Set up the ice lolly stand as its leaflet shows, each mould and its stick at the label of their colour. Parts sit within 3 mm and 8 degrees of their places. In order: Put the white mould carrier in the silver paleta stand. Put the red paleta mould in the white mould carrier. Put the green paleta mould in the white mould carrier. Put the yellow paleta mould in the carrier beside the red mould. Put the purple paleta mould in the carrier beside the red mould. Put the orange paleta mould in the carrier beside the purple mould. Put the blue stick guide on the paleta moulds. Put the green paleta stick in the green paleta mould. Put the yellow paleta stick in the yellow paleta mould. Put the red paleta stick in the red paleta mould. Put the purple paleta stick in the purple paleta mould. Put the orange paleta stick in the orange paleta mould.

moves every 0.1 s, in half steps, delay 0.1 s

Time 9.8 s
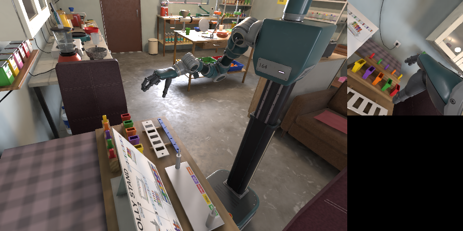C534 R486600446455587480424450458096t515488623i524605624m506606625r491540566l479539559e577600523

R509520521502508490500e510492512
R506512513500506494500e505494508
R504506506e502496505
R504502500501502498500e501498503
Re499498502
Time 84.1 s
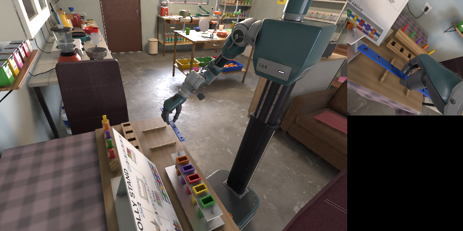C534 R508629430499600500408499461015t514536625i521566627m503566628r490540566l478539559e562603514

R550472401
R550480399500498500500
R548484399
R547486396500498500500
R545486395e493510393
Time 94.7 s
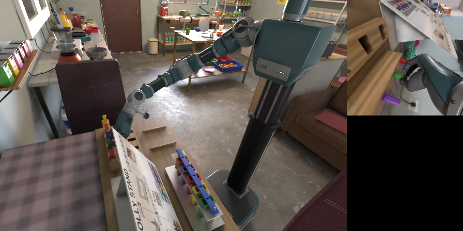C534 R442636399427560468540499408008t515536624i522560624m504559623r490540566l479539559e522587492

hold
R503484499
R504458500
R504428500
R504406500e476454530
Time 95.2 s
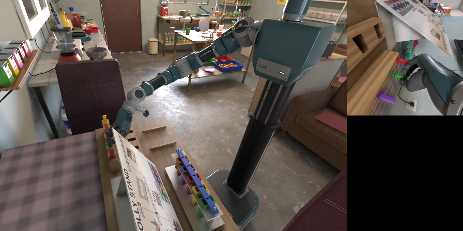C534 R442631399427560468540499408008t515536624i521560623m504560623r490540566l479539559e521585493

R509392503
R518386509
R542404518
R572432531
R599460522
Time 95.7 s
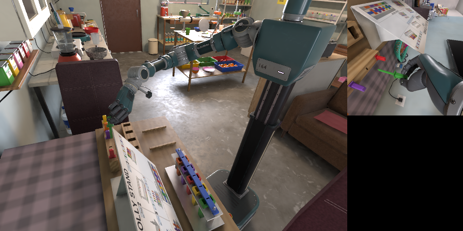C534 R447606401427560468540499408008t515536624i521560623m504559622r490540566l479539559e517573504

R610476492500500500500
R608488457
R602494438
R597494429
R593492428
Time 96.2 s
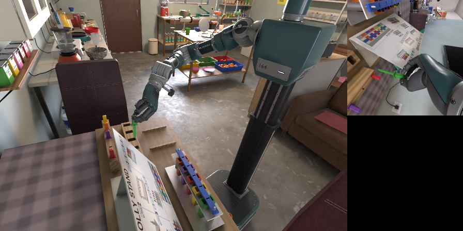C534 R473601395427560468540499408008t515536624i521560623m504559622r490540566l479539559e521574511

R592492425
R591496423
R589496420499500502500e523564415
R588496419
R589494420
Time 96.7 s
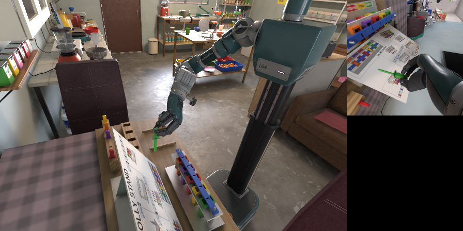C534 R496600375427560468540499408008t515536624i521560623m504559622r490540566l479539559e525590493

R589494420
R589494420
R587496421
R587496421
R589496420
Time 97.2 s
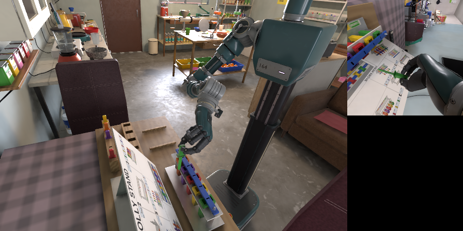C534 R516599356427560468540500408008t515536624i521560623m504559622r490540566l479539559e533600468

R587500421500500500500
R583506426
R567518442
R546530462
R524530481
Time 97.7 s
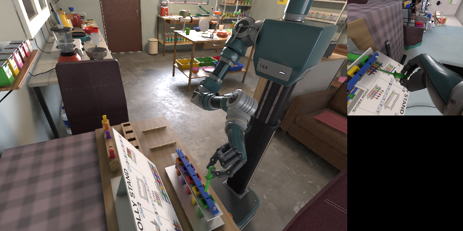C534 R537601336426560468540500408008t515536624i521560623m504559622r490540566l479539559e544604447

hold
R504504500
R502500501
hold
hold
R502502501504500500500
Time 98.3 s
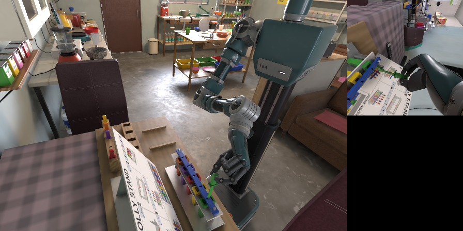C534 R539605335427560468540500408008t515536624i521560623m504559622r490540566l479539559e547605446

R502506501508500496500
R500506500508500495500
R500508500508500495500
R500510500
R502512501
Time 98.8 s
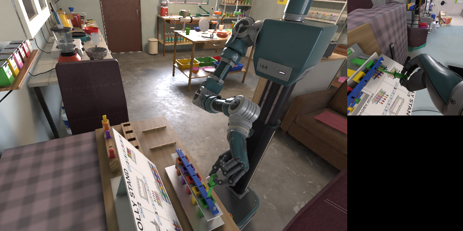C534 R538606335429564472540504409008t515536624i521560623m504559622r490540566l479539559e546604444

R502516501
R502516501
R502512501
hold
hold
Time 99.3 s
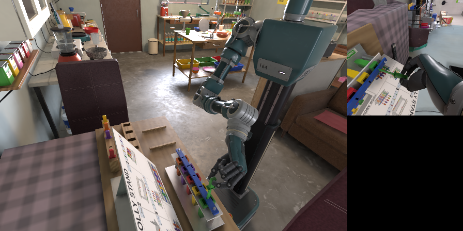C534 R538610335429564472540504408008t515536624i521560623m504559622r490540566l479539559e547605445

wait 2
R504512500
R504526500
R504542500
R504548500
R504548501
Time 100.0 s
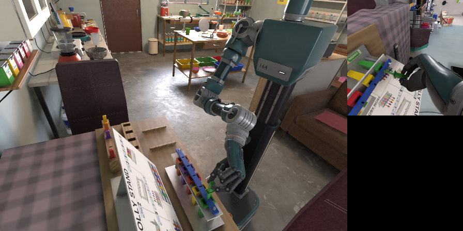C534 R538616335429564472540504408008t515536624i521560623m504559622r490540566l479539559e548606447

R502542501
R503532499
R503522499
hold
R502502501
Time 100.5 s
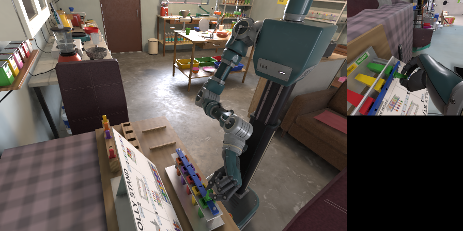C534 R538625335429564472540504408008t515536624i521560623m504559622r490540566l479539559e550608449

hold
hold
Rt500504499i500499499m500498499
Rt499500500i500499500m500499500
Rt500499500i500501500m500501500
Rt500498500i500502500m500502500
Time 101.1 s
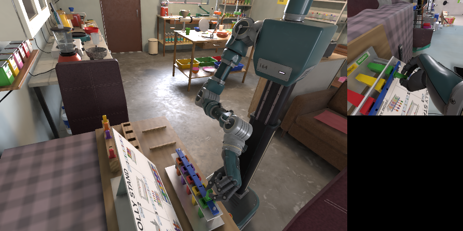C534 R538625335429564472540504408010t515535624i522560624m504559623r490540566l479539559e550608450

hold
hold
R513492505t500496500i501501501m501501501
R530476511t500496500i501501501m501502502
R547456524501502498500t500496500i501501501m502502502
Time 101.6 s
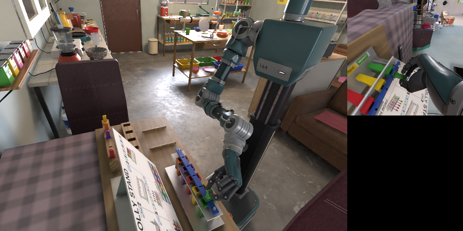C534 R540624336429564471540504409015t515532624i522563624m504562623r490540566l479539559e551608450

R556438538501502496500i501501501
R534440557503500493500i501501501m501501501
R488454577507500486500
R444472588510500480500
R420484588510500478500m500501500
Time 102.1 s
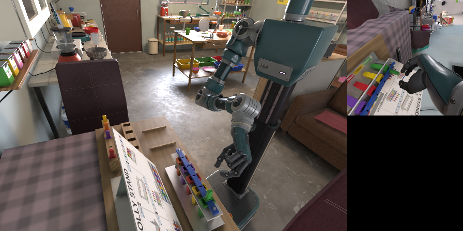C534 R545611350434570474540504408020t515529624i523564625m506564625r490540566l479539559e551609454

R412494582508500478500
R411498578508500479500
R410502575510500480500
R411502574510500480500
R409504573506500483500
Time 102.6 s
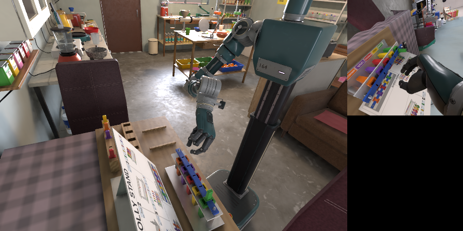C534 R525611369447582478541502409020t515529624i523564625m506565625r490540566l479539559e536603474

R411504574505500487500e471464572
R412504576504500489500e479464569
R413504574503500493500
R413504574
R415506575
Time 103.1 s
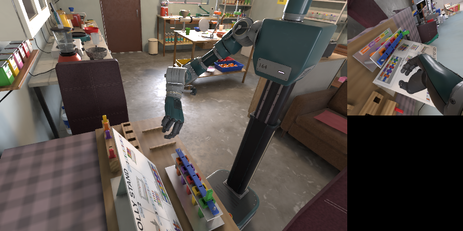C534 R499612390458589482542501409020t515529624i523564625m506565625r490540566l479539559e529593492

R415506575499500504500
R415504575495500507500
R415504575494500511500e506476551
R416506576495500513500
R416508576494500517500
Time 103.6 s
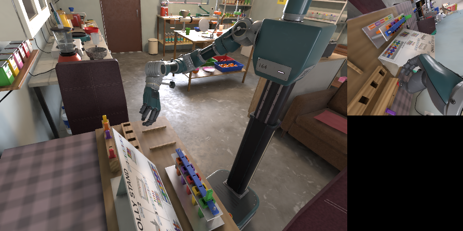C534 R476614410453586479541500409020t515529624i523564625m506565625r490540566l479539559e528585508

R416506576490500520500
R416506576490500522500
R416506576489502524500
R416510576489502524500
R416516576491500524500
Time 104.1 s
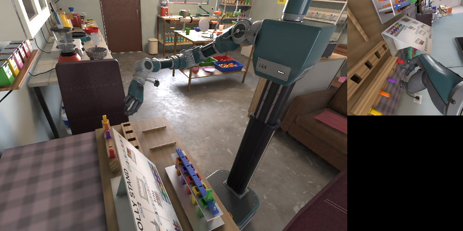C534 R453615429439574472541499409020t515529624i523564625m506565625r490540566l479539559e531581517

R420524571492500522500
R427536565490500520500
R446546548494500517500
R471550527497500509500
R490538509
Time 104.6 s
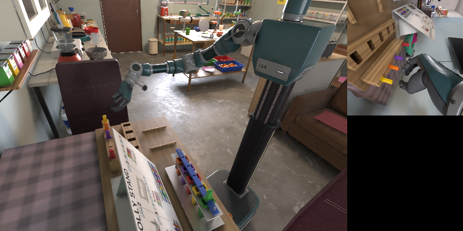C534 R434624445428561467541499409020t515529624i523564625m506565625r490540566l479539559e533586512

R501518503501500503500
hold
hold
hold
R489510494t500498500i500502500m500502500
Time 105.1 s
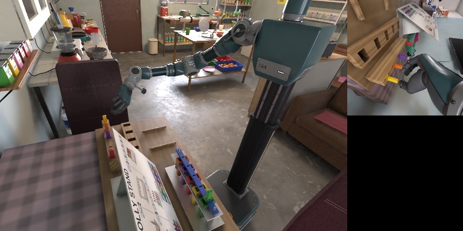C534 R433628446427560467541500409020t515529624i523564625m506565625r490540566l479539559e533588510

R476520489
R468528484500502500500m500501500
R467530486
R471526487
R477520487
